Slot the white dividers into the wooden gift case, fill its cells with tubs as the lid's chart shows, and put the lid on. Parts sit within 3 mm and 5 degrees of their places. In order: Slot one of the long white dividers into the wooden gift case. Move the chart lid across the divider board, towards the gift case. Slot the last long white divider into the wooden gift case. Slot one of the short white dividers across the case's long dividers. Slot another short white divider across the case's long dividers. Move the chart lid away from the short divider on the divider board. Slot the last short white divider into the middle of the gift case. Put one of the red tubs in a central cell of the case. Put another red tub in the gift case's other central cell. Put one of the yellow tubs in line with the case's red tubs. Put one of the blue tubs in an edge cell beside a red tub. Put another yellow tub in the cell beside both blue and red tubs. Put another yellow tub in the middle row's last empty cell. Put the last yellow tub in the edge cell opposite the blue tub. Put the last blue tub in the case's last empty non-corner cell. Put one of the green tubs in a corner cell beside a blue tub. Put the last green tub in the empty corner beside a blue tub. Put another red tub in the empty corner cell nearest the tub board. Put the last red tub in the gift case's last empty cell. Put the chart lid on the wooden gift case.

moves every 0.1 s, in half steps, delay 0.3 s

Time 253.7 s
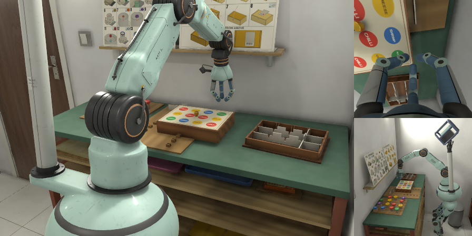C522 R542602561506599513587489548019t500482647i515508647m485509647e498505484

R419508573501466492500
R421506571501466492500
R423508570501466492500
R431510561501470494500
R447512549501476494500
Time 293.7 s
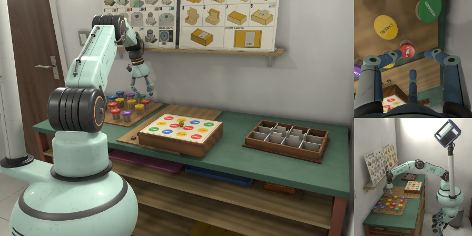C522 R456608610515598509595483527055t500464647i531518647m469518646e442522520

hold
R500500500
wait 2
R498516491500496500500
R496532485500492500500
R496540485500492500500
R497542490
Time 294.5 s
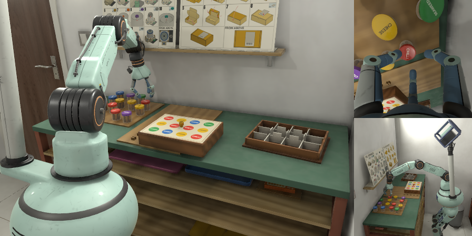C522 R456609610515598509595483527055t500464647i531518647m469518646e442523521

R499534496500498500500
R500520500
R500510500
hold
hold
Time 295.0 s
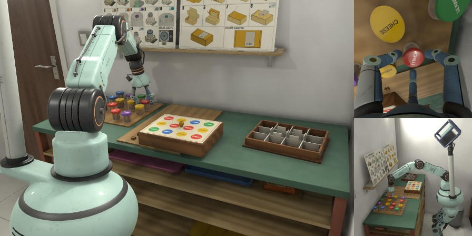C522 R456619607515598510593483532055t500464647i531518647m469518646e442523521

Rt500506500i496498500m504498500
hold
Ri496498500m504498500
Rt500503500i499499500m504498500
Rt500500499
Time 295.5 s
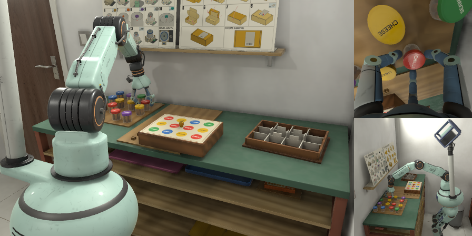C522 R456620607515598510593483532049t500468647i529517647m472517646e442524521

Rm504498501
Ri500499500m504498501
Rm504497500
Rt500500501m505497500
Rm505497500
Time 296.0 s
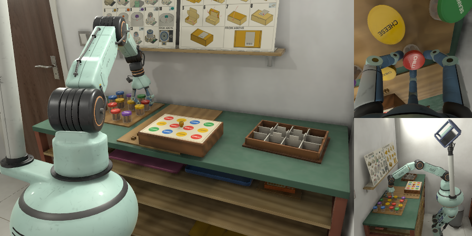C522 R456620607515598510593483532045t500469646i529517647m476514647e442524521

Rm505497500
Rm503498500
Rt500507498i492496498m507496497
Rt500513496i485492495m513492493
Rt500517494i480489492m518490490
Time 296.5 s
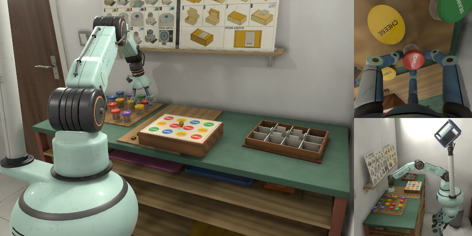C522 R456620607515598510593483532042t500468647i529516647m481511648e442523521

Rt500513495i484490493m514492492
Rt500510496i487492495m511494494
Rm510494495
hold
R500496500t500512496i485490494m513493494
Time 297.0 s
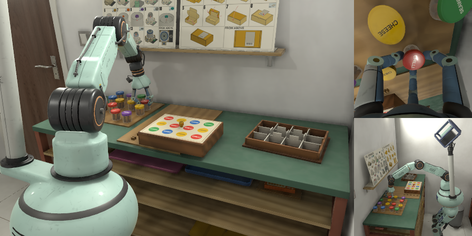C522 R455620607515598510593483532037t500470647i527516646m483510646e442524521

R500474500t500514495i483489493m515492492
R500450500t500515495i482488492m516491492
R503432498
R513428490
R538444474
R564464455500502500500
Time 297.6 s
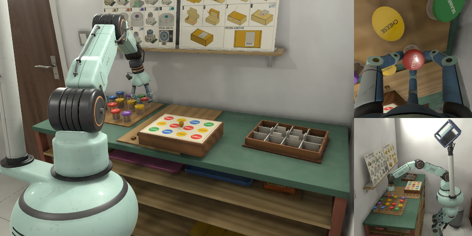C522 R456615607515598510593483532037t500470646i527516646m483510646e442521520

R580480443
R586490438
R589494436498502501500
R589494439
R591494437500502500500
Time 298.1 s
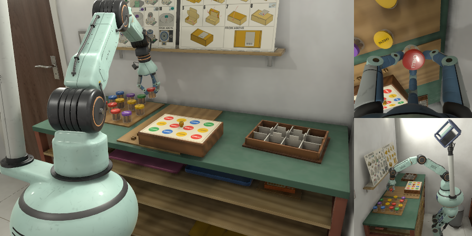C522 R470602597515598510593483531037t500470646i527516646m484510646e450507509

R589494439i482488492m514492493
R588494437499502498500
R588494437499504498500
R588494437
R589496439
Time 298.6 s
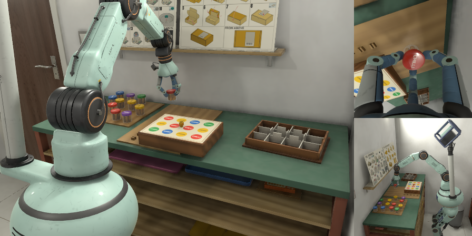C522 R493600581514598510594483530037t500470646i527515646m484510646e458501501

R589498439500502500500
R591498437
R589498439500502500500
R587498440
R588500437499502498500
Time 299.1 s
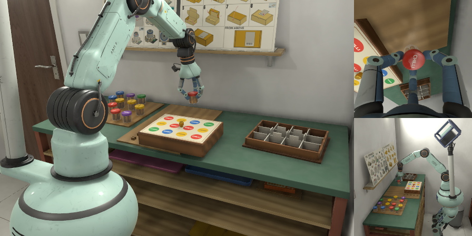C522 R517599564515598510595483528037t500470646i527515646m484510646e467497492

R589500436
R591502437500502500500
R589502439500502500500
R589504436
R591504437499502498500
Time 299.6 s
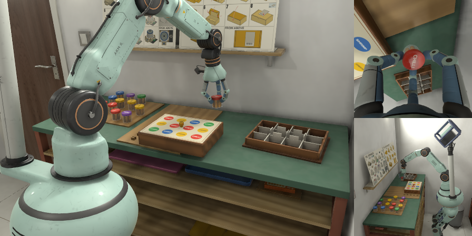C522 R544599545515598509595483526037t500470646i527515646m484510646e479499485

R589504439499504498500
R589506439
R589506439i482487491
R591506437500502500500
R589506436
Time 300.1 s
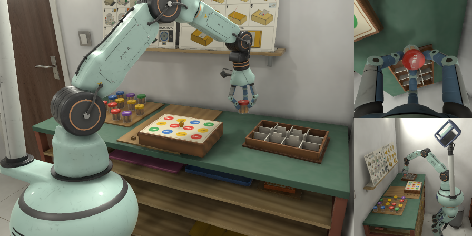C522 R566600530515599509596483525037t500470646i527515646m484510646e490504481

R589506439
R589506439499502498500
R586508441
R570514450502502499500
R552520463
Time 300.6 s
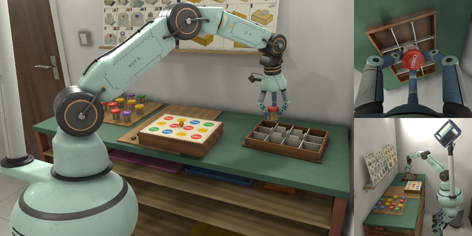C522 R591601513514599508596484523037t500470647i527515646m483509646e505517474

R528522481t501515494i483487492m513493494
R509522496499500498500
R500514500
hold
R500500500
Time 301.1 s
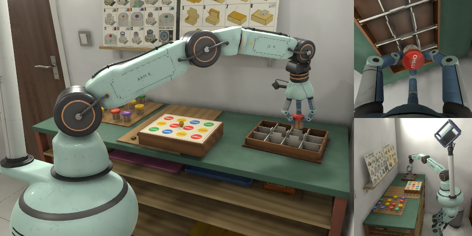C522 R607606502515599509596484522037t500470646i527515646m483509646e516534468

hold
hold
R500502500503506500500
R497506500504512502500
R496510498504518502500
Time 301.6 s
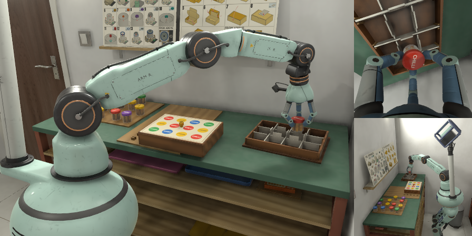C522 R607608502515599508596483522037t500470646i527515646m483510646e516534469

R496516498504520502500
R496522498504516502500
R496528498
R499522498501502502500
R500516500
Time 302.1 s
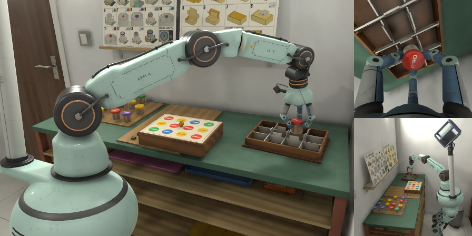C522 R606610501515598510598484508037t500470646i527515646m483510646e516533468

R500508500
hold
hold
R498506501m512493495
R498512501
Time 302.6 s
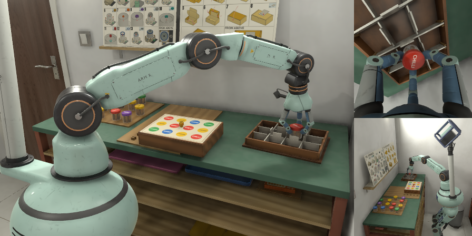C522 R606615501514598510599485506037t500470646i527515646m483510646e516535468

hold
Rt501512496i487490494m509495496
Rt500504499i495497499m503498499
Rt500499500i501500500m499500500
Rt500497500i502501500m497501500
Rt500495500i504502500m496502500
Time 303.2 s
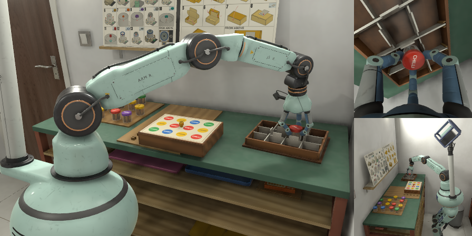C522 R606616501514598510599485506038t500470646i528515646m483510646e516535468

Rt500493500i506504500m486509500
Rt500495500i505503500m488507500
Rt500499500i500501500
Rt500502500i498499500m495503500
hold
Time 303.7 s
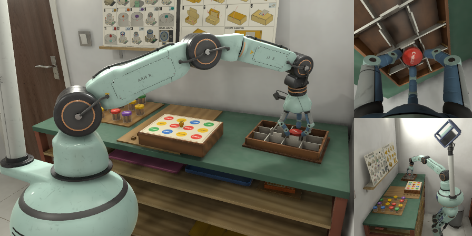C522 R606616501514598510599485506052t500463647i533518647m476514646e516535468

hold
hold
R500490500
R500478500m501500500
R500476500
R500482500
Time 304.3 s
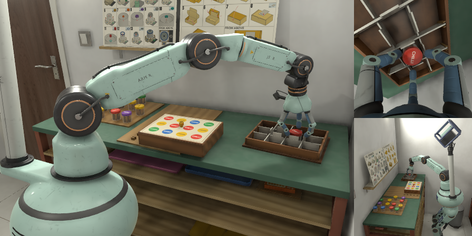C522 R606616501514598510599485506056t500464647i532518647m468518647e516535468

R500490500
R500494500
hold
hold
hold
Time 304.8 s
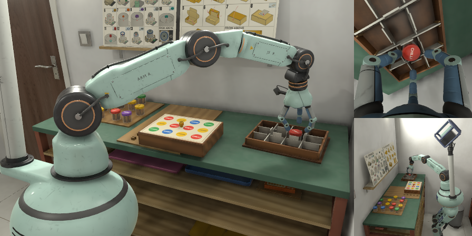C522 R606612501514598510599485506056t500464647i532518647m469518647e516533468

R499508506
R496514511
R497516510
R500514503
R503510500
R504504499
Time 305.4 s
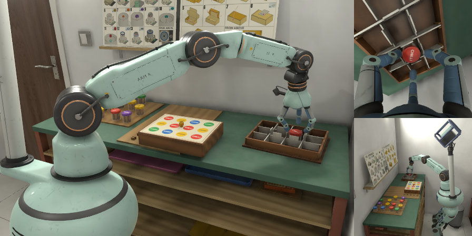C522 R605613502514598510599485506056t500464647i532518647m469518647e516534469

R507500500
R507500500
hold
hold
R498496501
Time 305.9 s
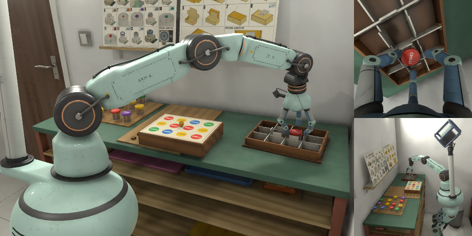C522 R606615503514598510599485506056t500464647i532518647m469518647e517536469

R497492500
R497492500
hold
hold
hold
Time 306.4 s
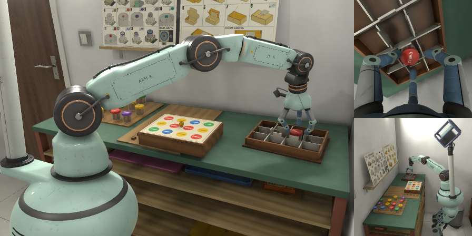C522 R606614503514598510599485506056t500464647i532518647m469518647e516536469

R498474501
R489450506
R456454518501502502500
R422470533501504502500
R404484542501506504500
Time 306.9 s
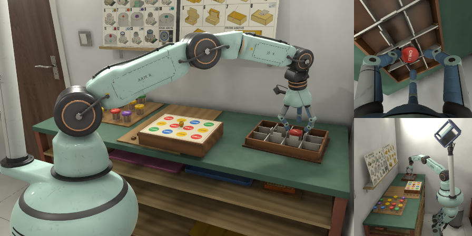C522 R606610503514598510599485506056t500464647i532518647m469518647e516535469

R398490544501506504500
R402494543501506504500
R402494543501506504500
R398496544502506506500
R398496544502504506500
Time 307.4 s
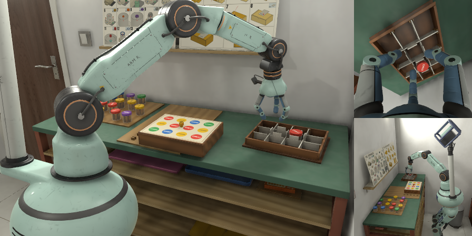C522 R584604513513599511599487502056t500464647i532518647m469518647e503513473

R399494543502504506500
R399494543501506504500
R401496544501506504500
R399496545502506506500
R401498544
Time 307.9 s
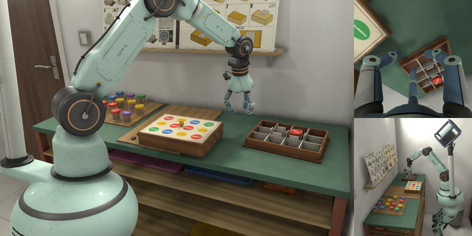C522 R556603524510599512599491496056t500464647i532518647m469518647e487499477

R399498543502504503500
R401498541502506506500
R402498543502506506500
R401500544501506504500
R399500543501506504500
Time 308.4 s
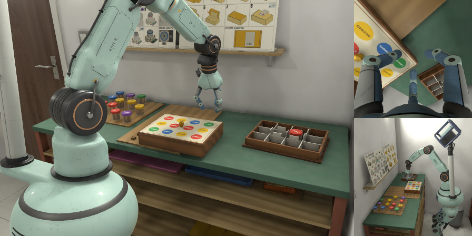C522 R529602536508599513599494491056t500464647i532518647m469518647e473491479

R399500543502504506500
R401502544502504506500
R401504544501506504500
R401502544502506503500
R401502544504506505500
